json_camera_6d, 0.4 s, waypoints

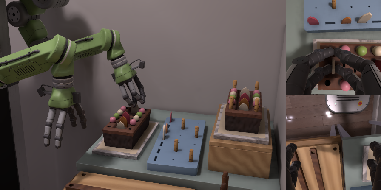R -231 115 1127, 0 95 32, 36 -30 89, 126, tips 18 -74 147, 18 74 147, -18 74 147, -18 -74 147. L -18 25 1394, 42 89 17, -28 31 -91, 0, tips 18 7 146, 18 -6 146, -18 -8 146, -18 9 146. Base. Camera 587, 0 -95 -32
{"right": {"position": [-0.231, 0.115, 1.127], "rotation": [-0.935, -0.116, 0.337, 0.356, -0.299, 0.885], "gripper": 0.126, "thumb": [0.018, -0.074, 0.147], "index": [0.018, 0.074, 0.147], "middle": [-0.018, 0.074, 0.147], "ring": [-0.018, -0.074, 0.147]}, "left": {"position": [-0.018, 0.025, 1.394], "rotation": [0.861, -0.335, -0.382, -0.282, 0.309, -0.908], "gripper": 0.000, "thumb": [0.018, 0.007, 0.146], "index": [0.018, -0.006, 0.146], "middle": [-0.018, -0.008, 0.146], "ring": [-0.018, 0.009, 0.146]}, "base": [0.000, 0.000, 0.000]}

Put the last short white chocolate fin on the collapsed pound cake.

{"right": {"position": [-0.231, 0.115, 1.127], "rotation": [-0.935, -0.116, 0.336, 0.356, -0.300, 0.885], "gripper": 0.126, "thumb": [0.018, -0.074, 0.147], "index": [0.018, 0.074, 0.147], "middle": [-0.018, 0.074, 0.147], "ring": [-0.018, -0.074, 0.147]}, "left": {"position": [-0.018, 0.037, 1.398], "rotation": [0.861, -0.336, -0.381, -0.282, 0.309, -0.908], "gripper": 0.000, "thumb": [0.018, 0.005, 0.146], "index": [0.018, -0.002, 0.144], "middle": [-0.018, -0.003, 0.145], "ring": [-0.018, 0.005, 0.144]}, "base": [0.000, 0.000, 0.000]}
